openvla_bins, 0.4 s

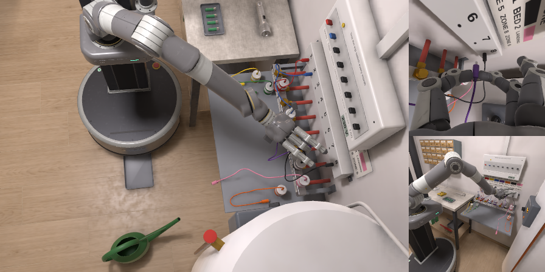R 364 45 1413, 78 57 24, 10 25 -96, 8, tips 0 -20 157, 30 94 176, 0 12 160, -30 95 176. Base. Camera 1597, 6 -31 -95

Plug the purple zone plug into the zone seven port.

159 133 134 119 127 120 0 128 128 128 128 128 128 128 128 128 128 128 128 128 128 128
